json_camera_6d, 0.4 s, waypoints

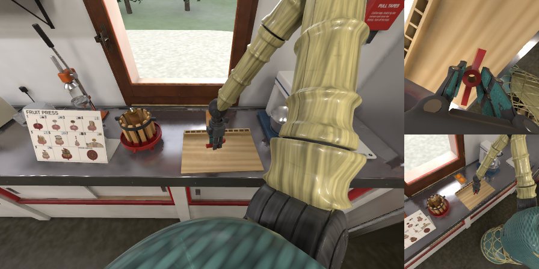R 73 48 839, 1 70 71, 37 66 -66, 33. Base. Head -40 45. Camera 753, 0 -71 -71
{"arm": {"position": [0.073, 0.048, 0.839], "rotation": [0.931, -0.268, 0.248, 0.365, 0.658, -0.659], "gripper": 0.033}, "base": [0.000, 0.000, 0.000], "head": [-0.698, 0.785]}

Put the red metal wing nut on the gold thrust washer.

{"arm": {"position": [-0.017, -0.015, 0.831], "rotation": [0.681, -0.525, 0.510, 0.732, 0.480, -0.483], "gripper": 0.000}, "base": [0.000, 0.000, -0.001], "head": [-0.696, 0.785]}
